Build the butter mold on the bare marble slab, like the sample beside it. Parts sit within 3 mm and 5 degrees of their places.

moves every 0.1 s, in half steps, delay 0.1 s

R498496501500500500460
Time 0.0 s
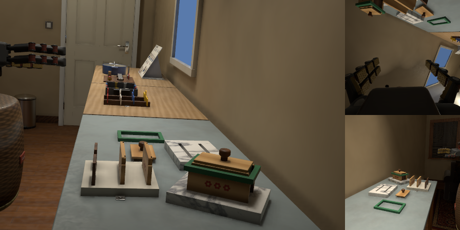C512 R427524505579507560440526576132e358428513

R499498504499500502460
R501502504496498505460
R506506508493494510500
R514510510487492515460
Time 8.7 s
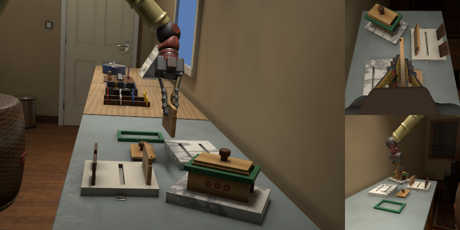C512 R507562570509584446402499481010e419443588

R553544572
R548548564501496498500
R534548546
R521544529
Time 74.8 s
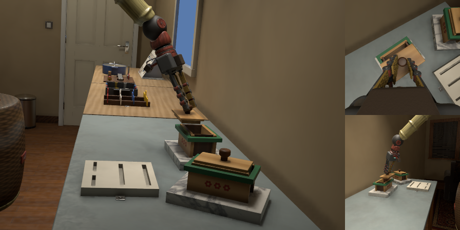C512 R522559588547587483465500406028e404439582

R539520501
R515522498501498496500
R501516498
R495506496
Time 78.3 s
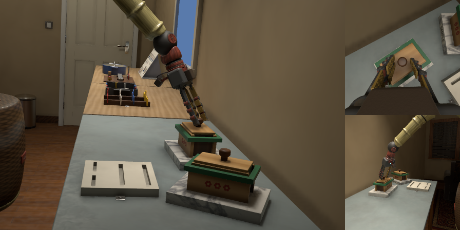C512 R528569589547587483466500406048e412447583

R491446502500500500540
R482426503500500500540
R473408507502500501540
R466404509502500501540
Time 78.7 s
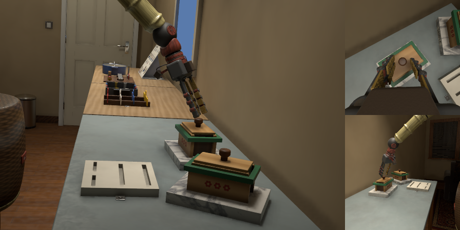C512 R525556590548586483466501406055e405440582

R467414507500500500540
R473432507500500500540
R482456505499500502540
R489472503499500502540
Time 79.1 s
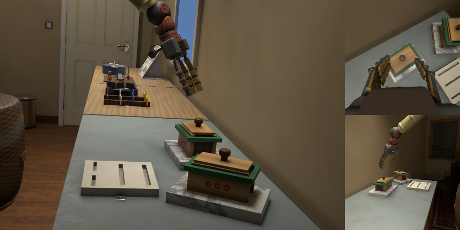C512 R520543592548586484466501406085e397432582

R492486498500500500540
R497490497500500500534
hold
hold
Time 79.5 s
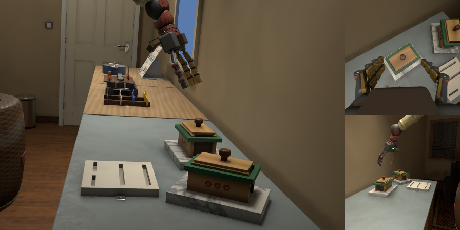C512 R519541592547587483466500406124e396432582

hold
hold
hold
hold
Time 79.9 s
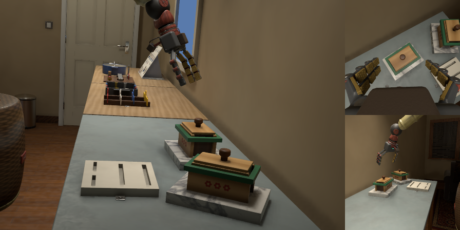C512 R519541592547587483466500406132e396432582

hold
hold
hold
hold
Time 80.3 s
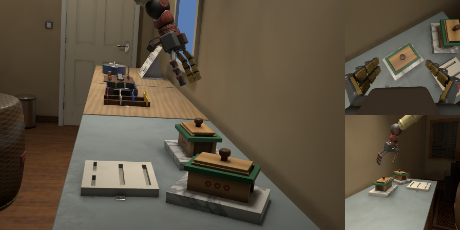C512 R519541592547587483466500406132e396432582

hold
hold
hold
hold
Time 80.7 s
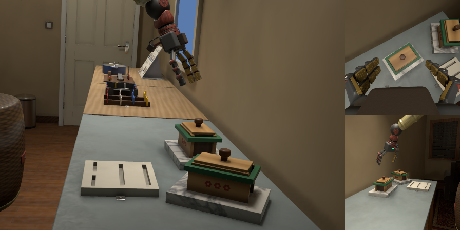C512 R519541592547587483466500406132e396432582

done
